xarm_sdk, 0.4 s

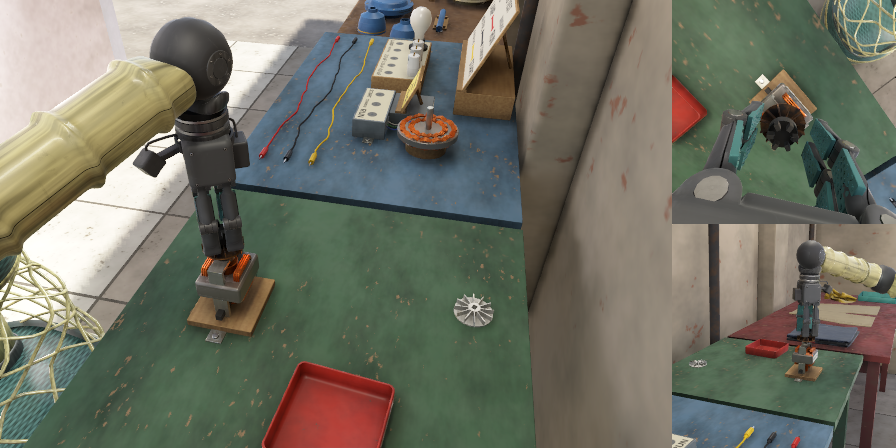R 682 45 934, 0 -1 -100, -62 78 0, 58. Camera 1027 -427 1389, -27 73 -63, 94 35 0
arm.set_servo_cartesian([682.1, 45.0, 933.9, -179.8, -0.5, -141.4])
arm.set_gripper_position(440)

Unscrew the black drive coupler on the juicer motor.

arm.set_servo_cartesian([683.4, 45.8, 933.9, -179.5, -0.4, -190.1])
